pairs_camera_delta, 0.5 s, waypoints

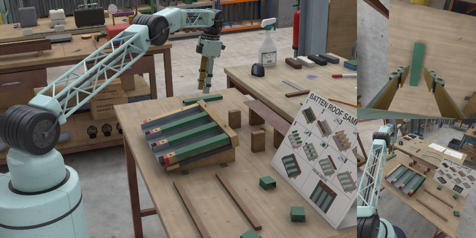R 127 -161 2311, -11 94 32, 30 34 -89, 55. Base. Camera 816, -6 -92 -38

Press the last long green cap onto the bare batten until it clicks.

position x=+0 y=+10 z=+4 rotation rx=+0.6 ry=+0.1 rz=-0.2 | base forward=+0 left=+0 turn_left=+0.0
